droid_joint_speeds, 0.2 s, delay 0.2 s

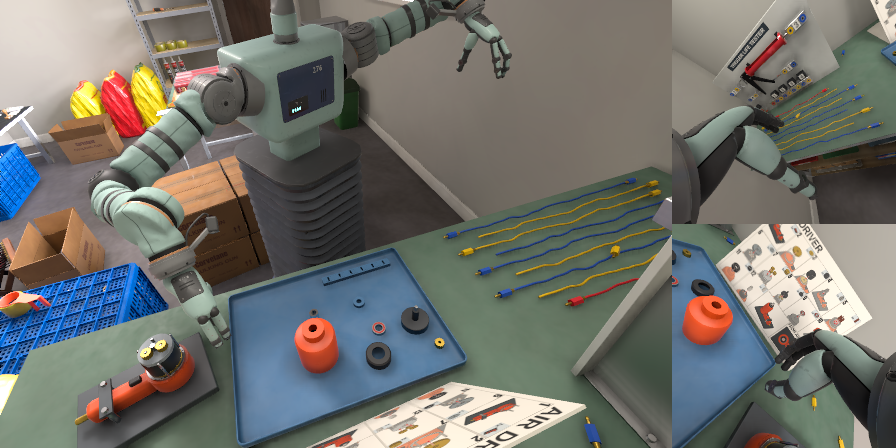R joints 7 70 13 101 85 -83 42, 462 -517 158, -1 -1 -100, 99 -16 -1, 25, tips 13 21 105, 20 58 105, 5 58 105. L joints 93 85 -55 124 115 -102 94, 455 233 362, 0 0 -100, -100 0 0, 81, tips 13 10 103, 18 -89 104, 3 -90 105. Torso joints 251. Base. Camera 846 -544 609, -61 47 -64, 67 73 -10

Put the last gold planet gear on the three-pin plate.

[0.83, -0.26, -0.75, -0.03, -0.31, -0.35, 0.67, 0.69, 0.000, 0.000, 0.000, 0.000, 0.000, 0.000, 0.000, 0.000, 0.000, 0.00, 0.00, 0.00, 0.00, 0.00, 0.00, 0.00, 0.00, 0.000, 0.000, 0.000, 0.000, 0.000, 0.000, 0.000, 0.000, 0.000, 0.000, 0.000, 0.000, 0.00]
